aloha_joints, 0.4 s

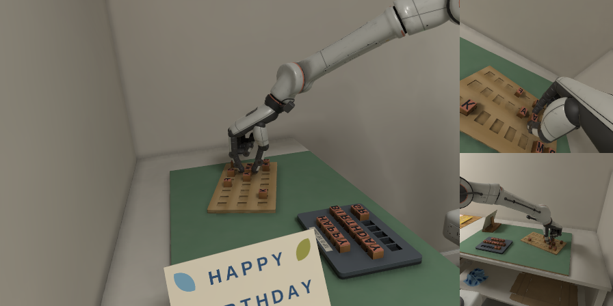R joints 44 21 96 17 31 -44, 594 -425 50, 4 -2 -100, 89 -45 4, 7, tips 22 46 176, 22 86 178, 9 62 105, -14 57 94, -30 55 85. Torso joints 410. Base. Camera 890 456 431, -25 -91 -34, -95 30 -9
[0.764, 0.366, 1.674, 0.289, 0.544, -0.762, 0.05, 0.022, 0.046, 0.176, 0.022, 0.086, 0.178, 0.009, 0.062, 0.105, -0.014, 0.057, 0.094, -0.030, 0.055, 0.085, 0.410, 0.000, 0.000, 0.000]

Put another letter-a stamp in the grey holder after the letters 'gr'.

[0.712, 0.270, 1.721, 0.013, 0.552, -0.350, 0.00, 0.023, 0.063, 0.171, 0.025, 0.069, 0.173, 0.009, 0.061, 0.100, -0.014, 0.057, 0.090, -0.030, 0.056, 0.081, 0.410, 0.000, 0.000, 0.000]
